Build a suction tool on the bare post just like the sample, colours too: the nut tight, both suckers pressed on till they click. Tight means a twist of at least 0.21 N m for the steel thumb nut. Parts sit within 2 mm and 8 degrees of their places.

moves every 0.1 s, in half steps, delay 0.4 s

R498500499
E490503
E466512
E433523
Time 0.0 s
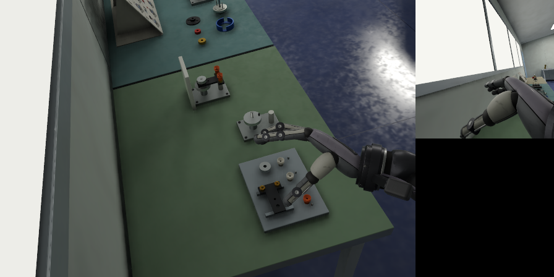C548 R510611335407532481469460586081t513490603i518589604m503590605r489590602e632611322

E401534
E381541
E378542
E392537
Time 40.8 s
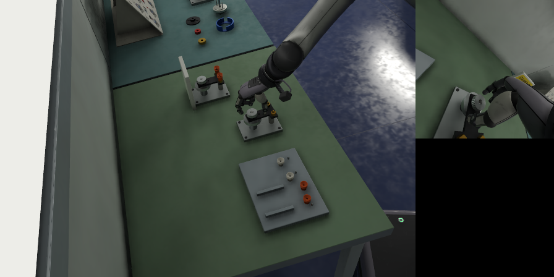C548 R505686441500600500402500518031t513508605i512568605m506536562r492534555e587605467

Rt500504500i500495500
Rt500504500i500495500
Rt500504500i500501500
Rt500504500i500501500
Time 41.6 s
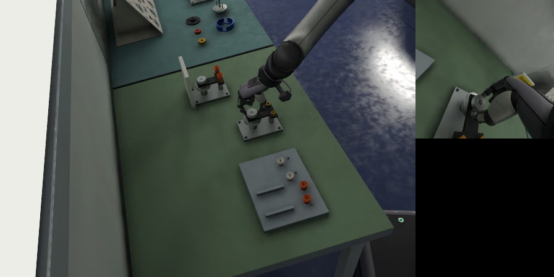C548 R505685441500600500402500518017t512518604i512559606m506536562r492534555e587605467

Rt502522492i503477492m500500498r500500497
R500500498500502500500t503532486i505468485m500500497
R502500498500534500500i505470486m500500497
R502498498500576500500t504532486i506469486m500500497r500500498
R500498498500612500500m500500497r500500498
R500498498502630500500r500500498
R500498498502636500500m500500497r500500498e451522398
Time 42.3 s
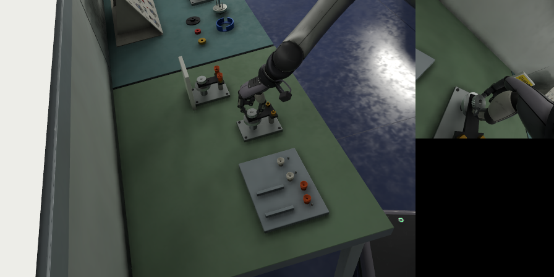C548 R505686441500600500402500518012t512522604i512557605m506536560r492534553e587605467

R500498498502638500500
R502498498502638500500m500500498r500500498
R502498498502638500500
R502500498502628500500t506533486i506471487m500501499r500501498
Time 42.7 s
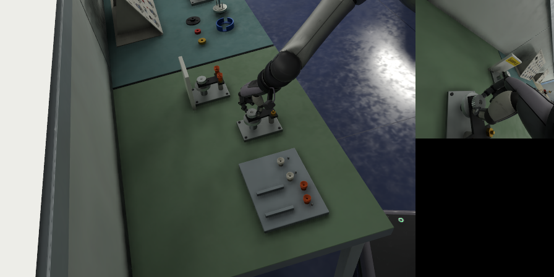C548 R505686441501600499422501563012t512522604i513556605m506536557r492534551e582604456

R502500498500616500500
R502500498500582500500
R502500498500548500500
Ri506470486m500501499r499501499
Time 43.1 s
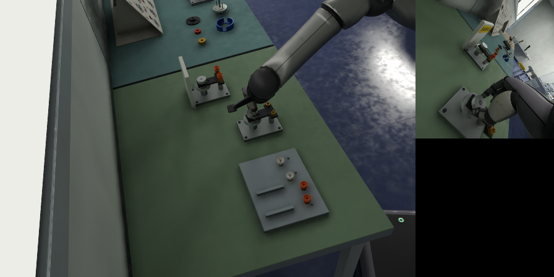C548 R505686441500600500488500599012t511521604i513555605m506536554r492534549e574612442

hold
hold
hold
Rt505528489i505474489
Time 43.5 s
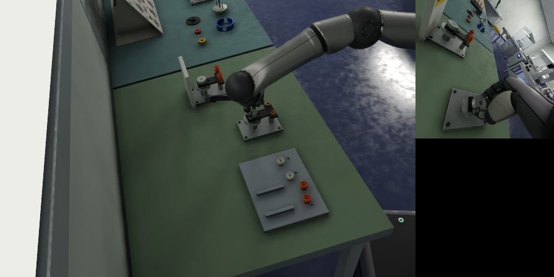C548 R505686440500600500538500592012t511522604i512556605m506537553r492535547e568625434

Rt502512497i502488497
Rt500499500i500501500
Rt500498500i500502500
Rt500497500i500502500
R502498500t500497500i500503500
Rt500492500i500508500m500499504r500499503
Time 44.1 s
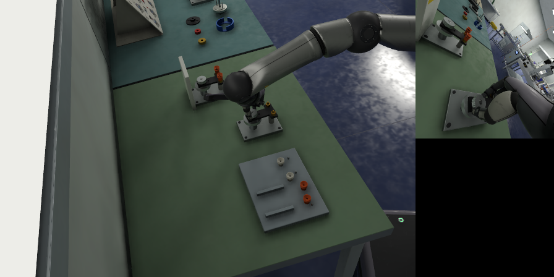C548 R505686440500600500541500591014t512522604i512557605m506538552r491536546e568627434

Rt500494500i500506500m500499505r500499504
Rt501496500i501503500m500500505r500500505
Rt501499500m500500505r501499505
R502498500500498500500m500500504r501499504
R500498500500470500500m499499504r500499503
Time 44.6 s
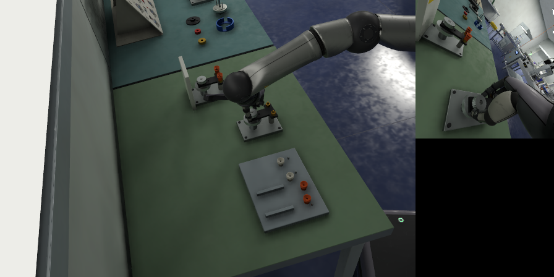C548 R505686440500600500541500591021t512517604i512562605m506538553r491536547e568627434

R500498500500432500500r500500502
R502496498500400500500
R504496498500384500500t500501500r500500501e547400550
R504498496498380500500
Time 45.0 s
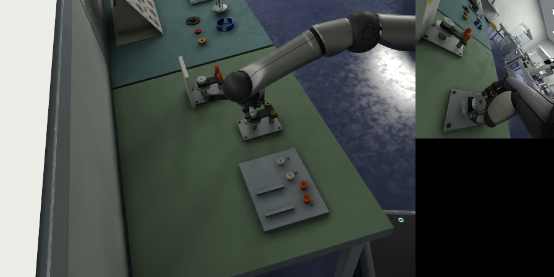C548 R505686441500600500541500591026t513513604i513565605m506537560r492534553e568627434

R504498496498378500500
R504498496500378500500
R504498496500376500500
R504498496500376500500
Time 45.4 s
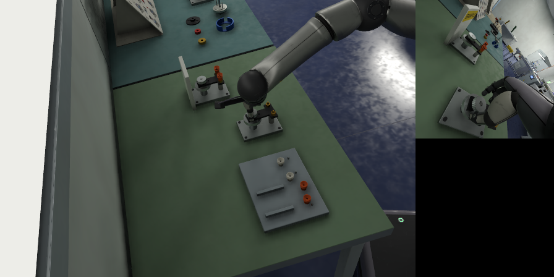C548 R504686441500600500498500600025t513513604i513565605m505536562r492534555e572614440

R504498496498380500500
R504498496498408502500
hold
R502498498500476502500
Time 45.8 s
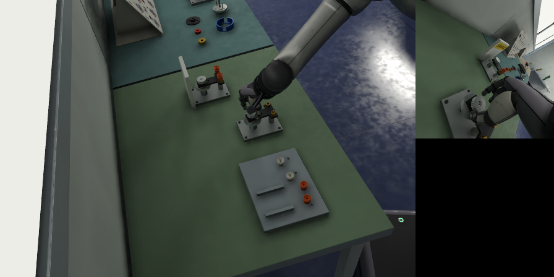C548 R504686441500600500435500576025t513514604i513565605m505536562r492534556e580604451

hold
hold
hold
Rt500502500i500497500
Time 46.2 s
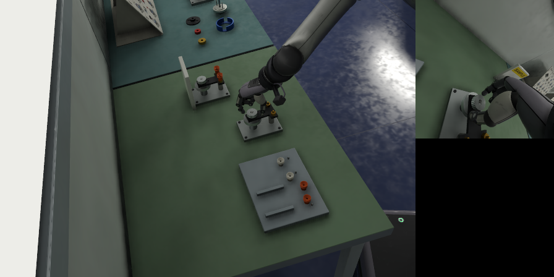C548 R505686441500600500405500531025t513514604i513565605m505536562r492534556e586604463

Rt500505500i500495500
hold
Rt500504500i500495500
Rt500504500i500495500
Rt500504500i500495500
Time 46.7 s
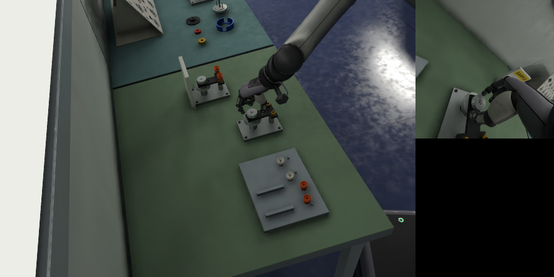C548 R505686441500600500404500528024t513514604i513565605m505536562r492534556e586604464

Rt500504500i500495500
Rt500503499i500495499
Rt501516495i502483494m500500498r500500498
Rt503528490i504473488m501500497
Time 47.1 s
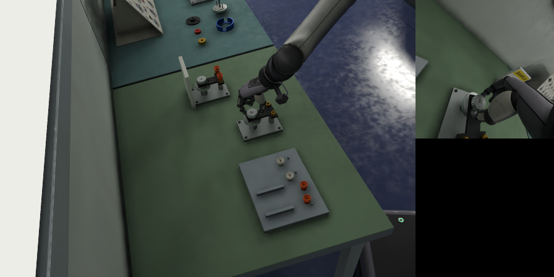C548 R505686441500600500404500528016t513519605i513559606m505536562r492534556e586604464

Rt503532487i505469485r500500497
R502498498500514500500t503532486m500500497
R502498498500532500500i505469485r500500498
R502498498500548500500t504532486m500500497r500500498
R502498498500556500500r500500498
R502498498500560500500e479496447
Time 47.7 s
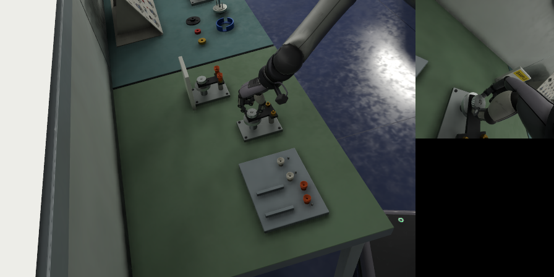C548 R505686441500600500404500528012t513522604i513556605m506536560r492534553e586604464

R502498498500560500500m500500498r500500498
R502498498502560500500
R502498498502560500500
R502498498500560500500t506532486m500501498r500501498
